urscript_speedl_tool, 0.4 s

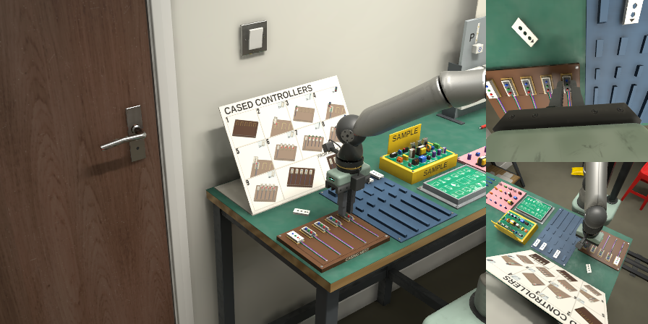R 249 824 1350, -1 100 0, 82 1 57, 14. Camera 857, -1 45 89, 100 2 0

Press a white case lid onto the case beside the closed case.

speedl(in_tool([0.033, 0.057, -0.032, 0.00, 0.00, 0.00]), a=5)
rq_move(205)
